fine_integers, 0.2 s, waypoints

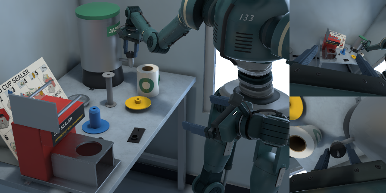R 15 -762 172, 7 -9 -99, 38 -92 11, 47. L 498 270 488, 18 -97 -14, -96 -21 19, 110. Base. Camera 1222 1045 1114, -51 -72 -48, -80 59 -3
1479,-76152,17159,29835,5926,748,4682,49821,27000,48788,15358,-10458,11346,11000,0,0,0

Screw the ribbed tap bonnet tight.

1452,-76135,17035,29746,5930,794,5791,49815,26975,48812,15357,-10461,11347,11000,-17,-7,-2
